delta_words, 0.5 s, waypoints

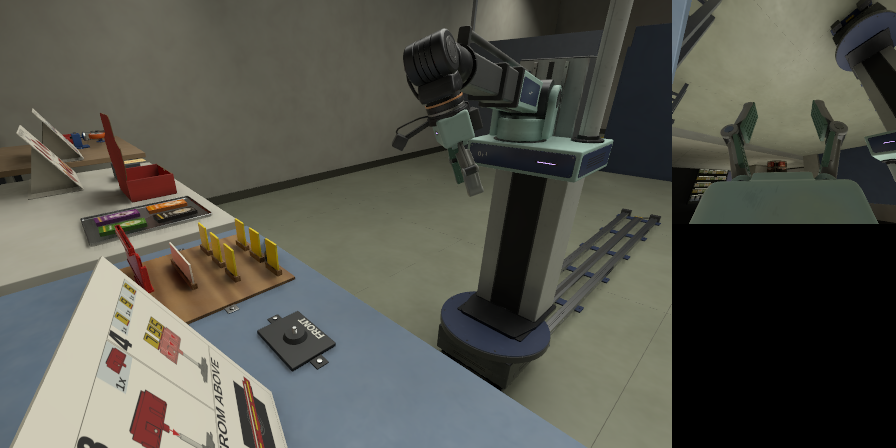R 241 187 623, 37 93 -3, 6 0 100, 70. Camera 419, -1 39 92, 100 3 0

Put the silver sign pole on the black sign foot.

R left 165 down 46 away 94 tipnear 6 cw 33 tipright 16 close 14
